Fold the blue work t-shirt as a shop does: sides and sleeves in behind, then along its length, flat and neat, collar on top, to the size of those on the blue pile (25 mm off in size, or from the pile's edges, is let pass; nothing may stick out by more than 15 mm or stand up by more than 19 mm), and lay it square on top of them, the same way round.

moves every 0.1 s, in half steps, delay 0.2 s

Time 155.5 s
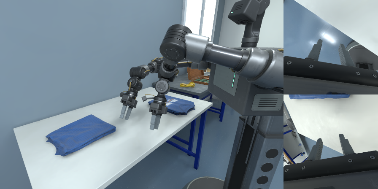C519 R473604447467582453546557568045e537538526 L513604417476591465552542574045e528500395

B499499414
B499499416
B499499417
B499499421
B499499423
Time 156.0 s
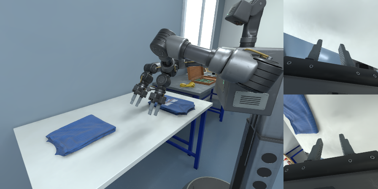C519 R488604497454582466566557549045e573538552 L516604456466591475572542555045e524500431

B499499428
B499499431
B499498435
B499498441
R498498499 L500500498 B499498446
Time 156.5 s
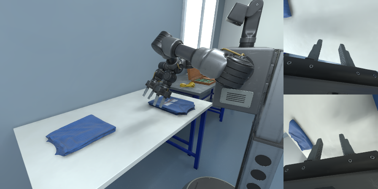C519 R512604534447582479576557530045e608538564 L528604486461591484584542534045e530500460

B499498453
B499498459
R499500496 B499498465
L500500498 B499498472
R500500498500498500500 B499498478
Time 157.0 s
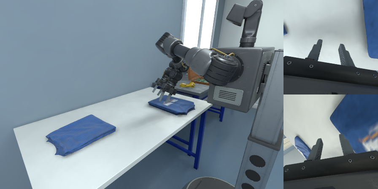C519 R532603553444582488580557517045e632538567 L540604503459591491589542519045e537500478

R498500499 B499498486
L497500497
R497500497 B503498504
B509498515
B518499531
